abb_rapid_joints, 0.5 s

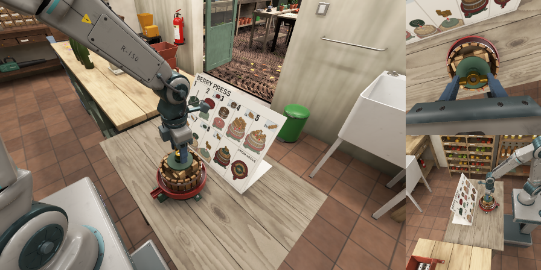R joints -37 12 -30 129 9 41 11, 418 58 163, 0 0 -100, -19 -98 0, 57. Torso joints 552. Base. Camera 222 -280 582, 49 56 -67, 76 -65 0
MoveAbsJ [-36.8,12.2,-30.2,128.9,9.2,41.0,10.9], vmax, fine, tool0;
g_MoveTo 57.2;
Set_torso [551.7];
Set_base [0.0,0.0,0.0];

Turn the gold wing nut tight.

MoveAbsJ [-37.2,11.5,-30.5,128.6,8.5,42.0,12.0], vmax, fine, tool0;
g_MoveTo 75.2;
